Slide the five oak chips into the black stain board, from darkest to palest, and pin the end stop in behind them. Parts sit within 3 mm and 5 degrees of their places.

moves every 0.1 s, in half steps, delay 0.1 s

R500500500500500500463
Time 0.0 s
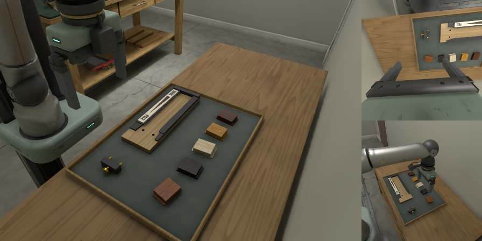C541 R461570350500600500552500586110e395527409

R508508503500492500500
R520524505500480500500
R537546511500464500500
R555566516500446500500
R565578519500434500500
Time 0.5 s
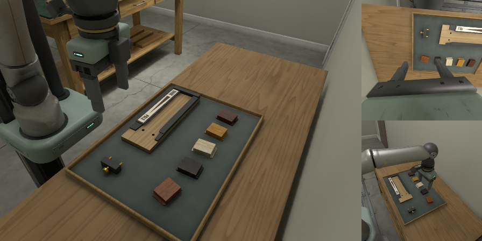C541 R467577352500600500532500595073e396527408

R569582521500430500500
R569582521500430500500
R569582519500430498500
R569584519500430498500
R569584521500430500500
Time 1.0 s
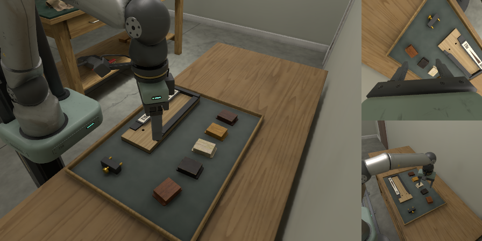C541 R486600357500600500466500594073e408531403

R569582521500432500500
R567582521500436498500
R561586519500440498500
R551588514500444498500
R533576508500460500500
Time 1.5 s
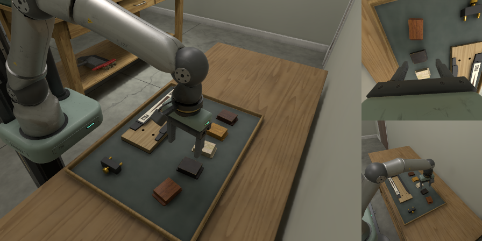C541 R505624363499600501417499556073e422541396

R516556505498482500500
R506532502
R500512500
hold
hold
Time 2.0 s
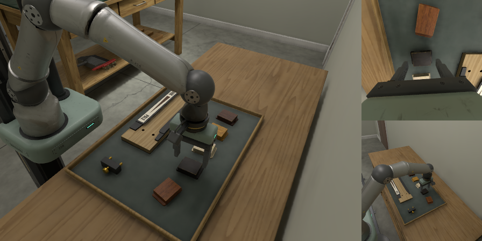C541 R508635364500600500410500544073e428545393

R500502500
R500520498502502500500
R500536498502504500500
R500534498
R500522500
R500510500
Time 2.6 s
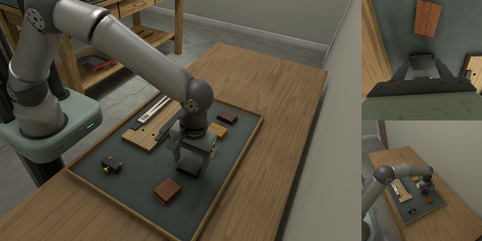C541 R508641364500600501411499546073e430547392

hold
hold
R500500500500500500460
R500500500500500500460
R500500500500500500460
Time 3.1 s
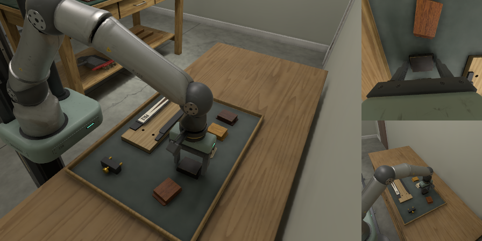C541 R508642364500600501411499546072e430547392

R500500500500500500490
R500496500500500500490
R500482500500500500490
R496466502
R479450514
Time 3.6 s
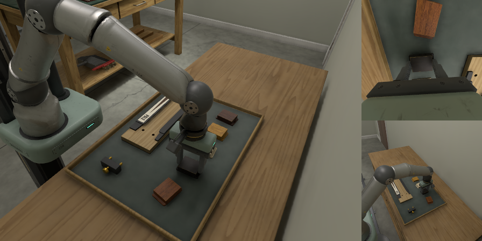C541 R508641364500600501411499546055e430547392

R458446529500502500500
R435464543500504500500
R420490552500504500500
R416502558500504500500
R414502558500504500500
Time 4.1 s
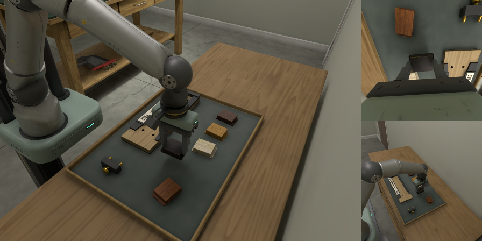C541 R494631373500600500412500548055e416536400

R416502556500504502500
R422500552500504502500
R441502542
R460500527502502500500
R481500513
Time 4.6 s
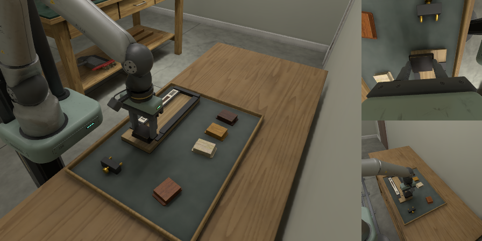C541 R473632387500600500414501551055e398527412

hold
hold
hold
hold
R502514500
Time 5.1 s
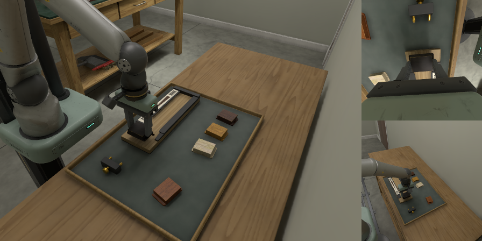C541 R470632389500600500414500552055e396526413

R502528500
R502530500
R502524502
R507514511
R513504519
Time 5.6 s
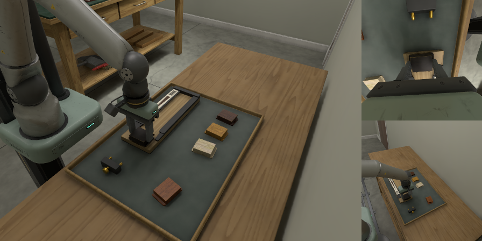C541 R471638389500600500414500552055e400527411

R518502529
R523502538
R529502546
R531502548
R525500542
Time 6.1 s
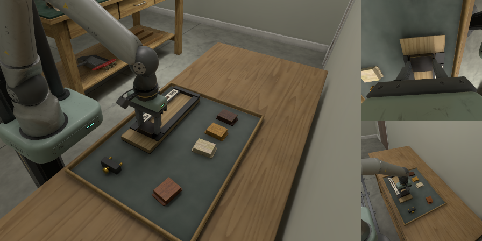C541 R477638399500600500414500552055e403528412

R518500529
R509500517
R504500506500500500518
hold
hold
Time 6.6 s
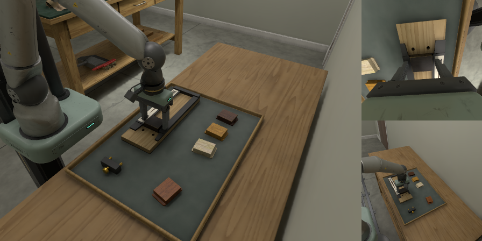C541 R480638404500600500414500552073e405529413

hold
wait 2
R504482502
R512466505
R545470511500502500500
R581484520500504500500
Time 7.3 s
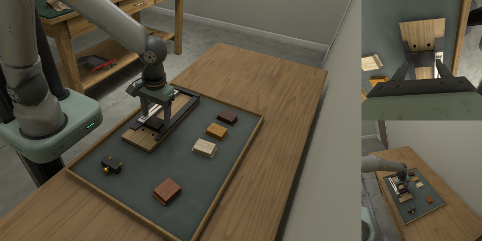C541 R482633405500600500415500552073e404529413

R599498523500504502500
R600504525500504500500
R604506526500504500500
R604506528500504500500
R602508528500504498500
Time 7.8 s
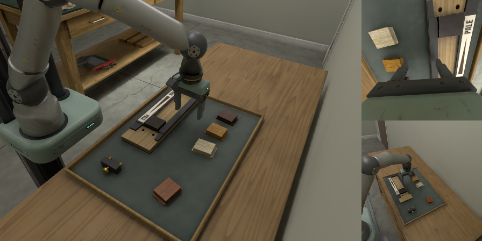C541 R510633412499600500417499555073e425538410

R602508526500504498500
R602506526500504498500
R596506525500504498500
R573504519
R549504512498502500500
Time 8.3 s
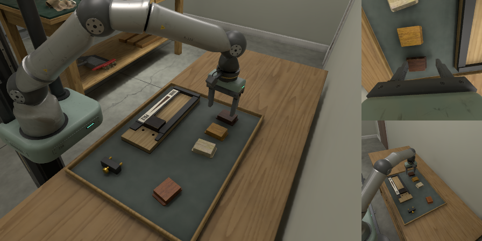C541 R537635419499600501419499558073e447557413

R524500504
R506500500500500498500
R500498500
hold
R500504500
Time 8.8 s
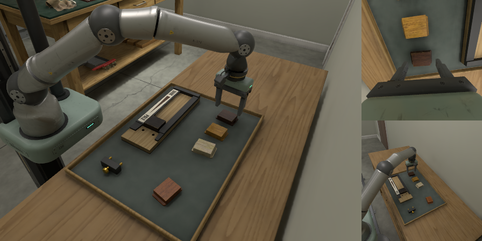C541 R542635420500600500419500559073e453563415

R500522498
R502538496
R502536498
R500522500
R500510500
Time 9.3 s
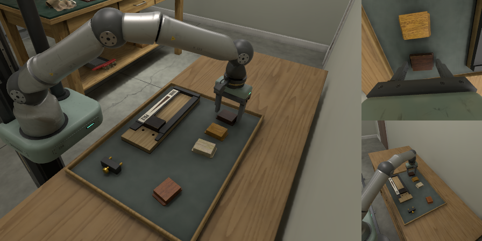C541 R542642420500600500419500559073e454565414

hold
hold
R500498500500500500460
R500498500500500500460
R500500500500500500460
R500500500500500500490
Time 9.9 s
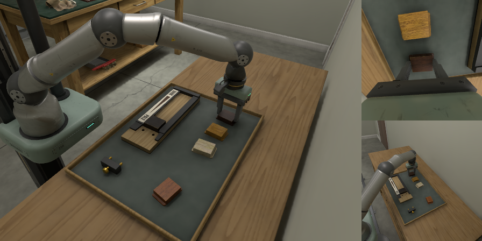C541 R542642420500600500419500559055e454565414

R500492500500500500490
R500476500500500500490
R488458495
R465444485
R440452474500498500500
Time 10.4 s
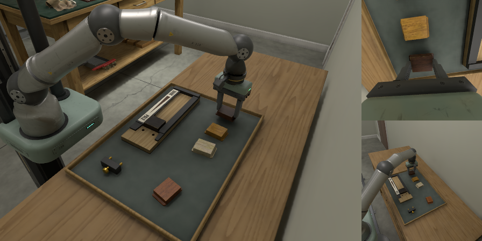C541 R540636419500600500419500559056e452563414

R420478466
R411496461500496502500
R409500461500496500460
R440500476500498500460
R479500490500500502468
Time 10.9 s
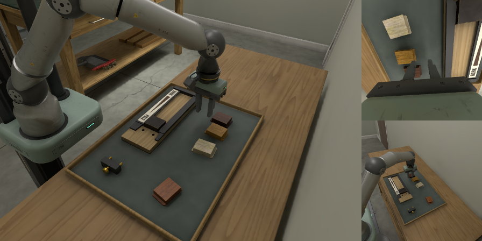C541 R518631409501600500418501557016e434544409

hold
hold
R502500500500500500540
R518504507500500500540
R537506515500500500540
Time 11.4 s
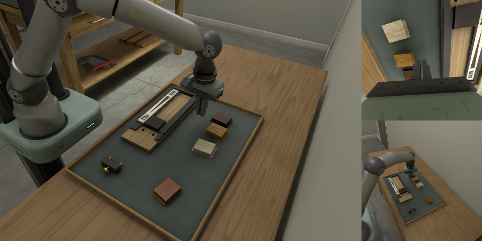C541 R518631409500600500418500557020e432543409

R564512527500500500537
R580516534
R570516529500498500500
R547510519
R523502510
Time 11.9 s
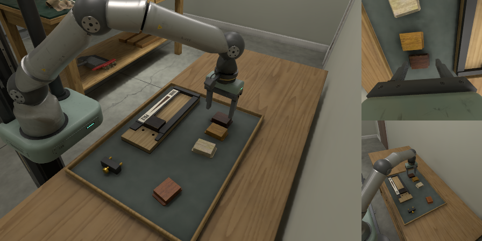C541 R535635416500600500417500556073e446555412

hold
hold
R500500498
hold
hold
R502522498
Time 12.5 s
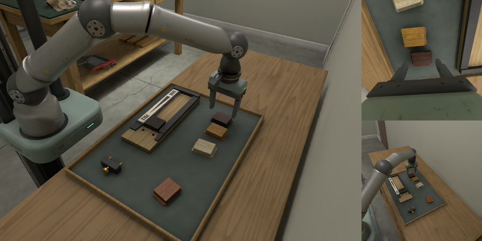C541 R537635417500600500417500556073e448558412

R502542498
R502538498
R500520500
R500510500
hold
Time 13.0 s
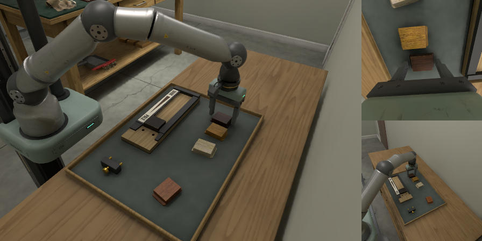C541 R537642417500600500417500556073e450560412

hold
R500498500500500500460
R500498500500500500460
R500500500500500500460
R500500500500500500490
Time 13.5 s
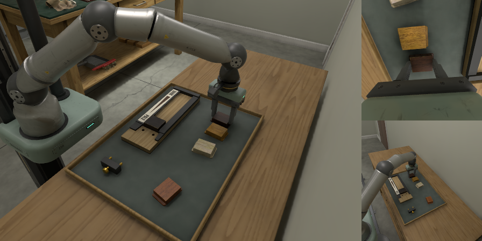C541 R537642417500600500417500556055e450560412

R500498500500500500490
R500482500500500500490
R496462498
R471450488
R443448478500498500500
R422466468
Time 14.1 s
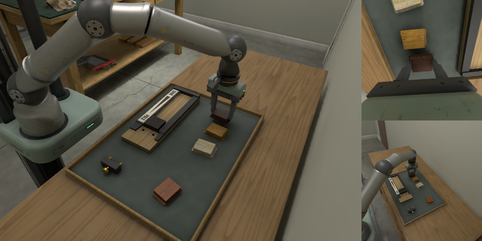C541 R534635415500600500417500556055e446556411

R409490461
R401500459502498500500
R401500459
R401502457500498502500
R401502459
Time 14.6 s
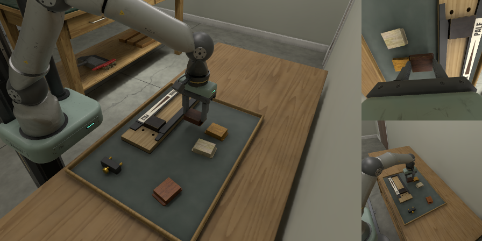C541 R509631405501600500416501555055e425539408

R403500459500498502500
R403500459500496502500
R403502461
R409500461500498500500
R430500471
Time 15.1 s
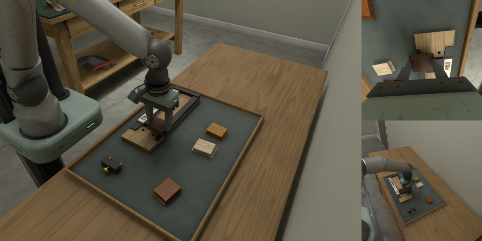C541 R482632393500600500415500552055e404529410

R453500481
R479500490
hold
hold
hold
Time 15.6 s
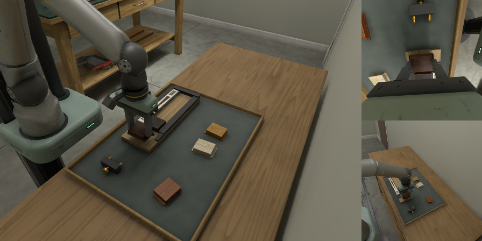C541 R470632389500600500415500552055e397527412

R500514500
R500526500
R502530502
R502526504
R505514510
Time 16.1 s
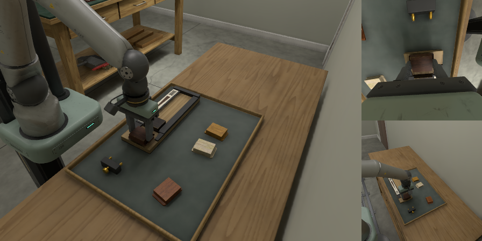C541 R471637389500600500415500552055e399527411

R511504519
R520504530
R525504538
R529502546
R528502550
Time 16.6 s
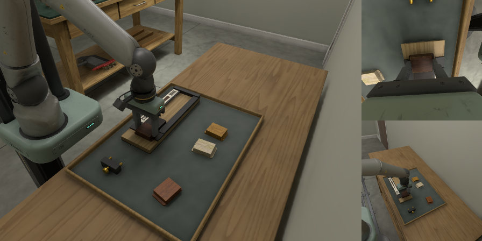C541 R475638396500600500415500552055e402528411

R525502542
R518502529
R509502517
R503502508500500500518
hold
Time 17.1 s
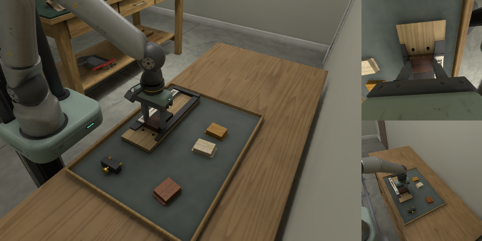C541 R480638404500600500415500552057e405529412

R502500500
hold
hold
hold
R500482498
R501466490500496500500
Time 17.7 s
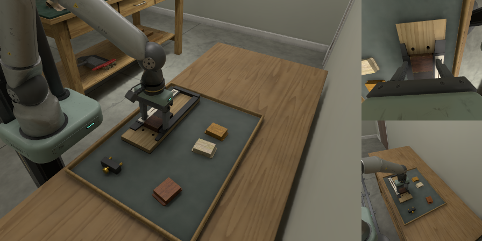C541 R480638404500600500415500552073e405529412

R507470460500474500500
R515484427500452500500
R521494407500438500500
R521502401500434500500
R522506397498434500500
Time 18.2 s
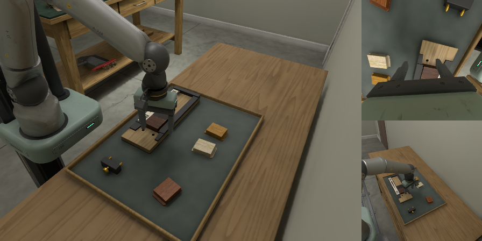C541 R484632388500600500401500516073e406530407

R522508397498432498500
R519506399500432500500
R520506397500432500500
R521506399500434498500
R521506405498438500500
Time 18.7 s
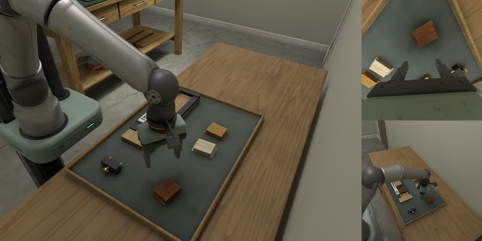C541 R490634359500600500412500453073e412537391

R516506425498452500500
R509504453500468500500
R504500478500484500500
R502500494
hold
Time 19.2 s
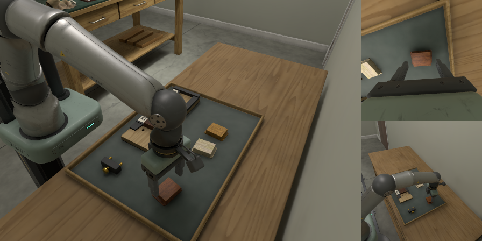C541 R493635344499600500432500427073e416545379

hold
R500522500500500498500
R500542502
R500538500
R502520500500500500460
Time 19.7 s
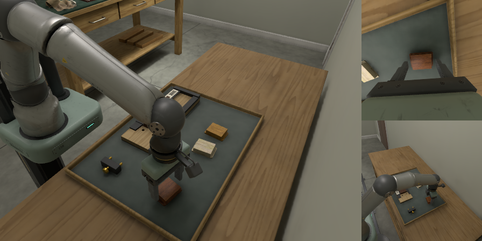C541 R493640344500600500432500427073e416546378

R500510500500500500460
R500504500500500500460
R500502500500500500490
R500498500500500500490
R500482500500500500490
R498462504500502500500
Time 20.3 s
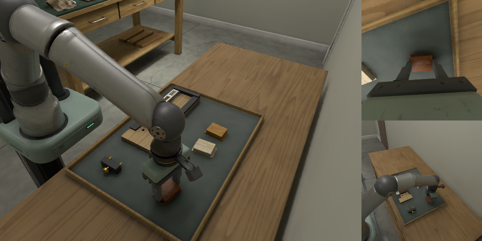C541 R493642344500600500432500427055e417546378

R491450517500514500500
R483450535500528500500
R472468556500548500500
R465490570500564500500
R462500577500570502500
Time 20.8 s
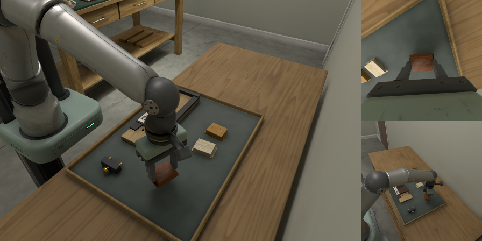C541 R489631352501600500417501444055e412539386

R462502579500570502500
R460500579500570500500
R460500579502572500500
R460502579502572500500
R462502577500568500500
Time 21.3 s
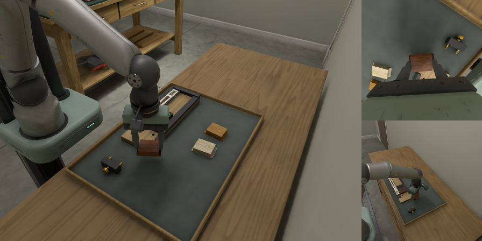C541 R478631374501600500400501509055e403530403

R469500562500556500500
R479500545502540502500
R488500523502520502500
R498500506500506500500
hold
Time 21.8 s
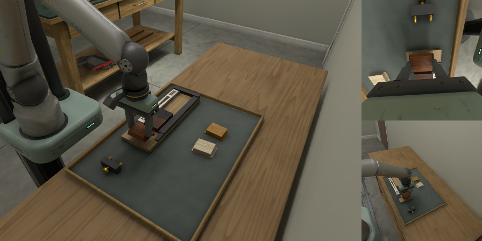C541 R470632389500600500414500551055e396527412

R500500500
R500502500
R502514500
R502526500
R502528502
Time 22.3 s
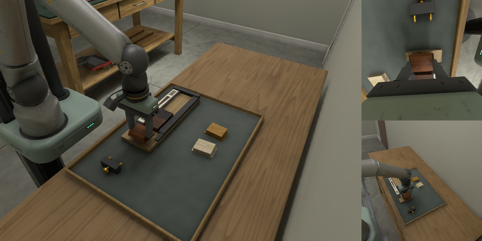C541 R471634389500600500414500552055e397527411

R502524504
R505514508
R511504517
R518504529
R523504540
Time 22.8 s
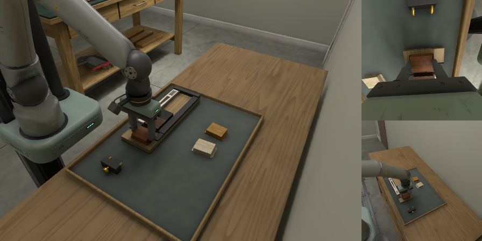C541 R473638391500600500414500551055e400528410

R529504546
R531504548
R527504542
R520502532
R511502517
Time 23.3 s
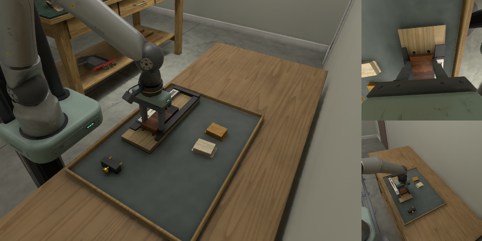C541 R479638403500600499414500552055e404529411

R506502506502500498518
hold
R502502502500500500500
hold
hold
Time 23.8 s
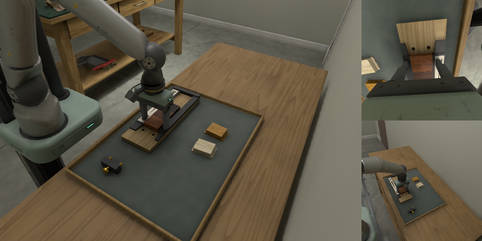C541 R480638405500600500414500551073e405529411

hold
R502482498
R512468499
R544472497500502500500
R579484496
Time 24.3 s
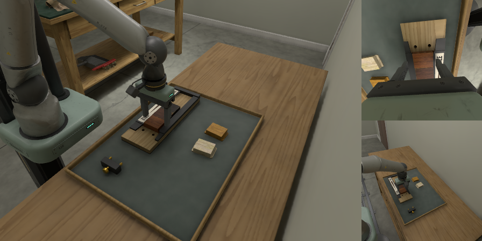C541 R483633404500600500414500552073e404529412

R597496493500502500500
R603504496500504500500
R605508494500504500500
R605508496
R603508496500502498500
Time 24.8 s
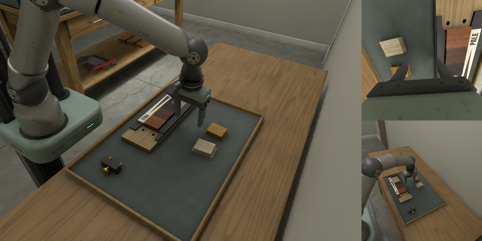C541 R510633403499600500416500554073e424539406

R597508495500504498500
R573506495
R548504498
R524502498
hold
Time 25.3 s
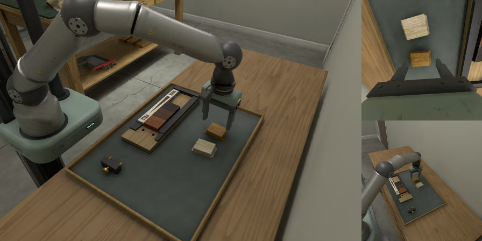C541 R530635402500600500417500556073e442553404

hold
hold
R500520500
R500540500
R500538500
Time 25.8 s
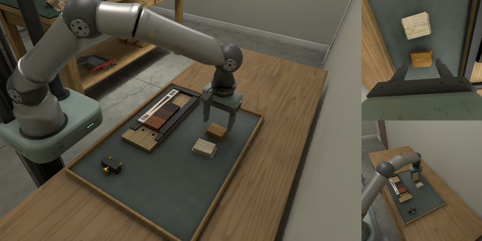C541 R531638402500600500417500556073e443554404

R500522500
hold
hold
R500500500500500500460
R500500500500500500460
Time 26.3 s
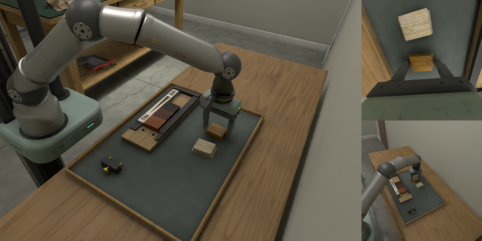C541 R531642401500600500417500556073e444556403

R500500500500500500460
R500500500500500500490
R500496500500500500490
R500480500500500500490
R494462500
R468450494
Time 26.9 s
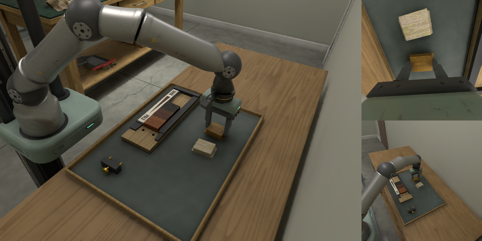C541 R531640401500600500417500556055e444555403

R439450487
R415466482500498500500
R401490479
R393502476500498502500
R393502478500496502500
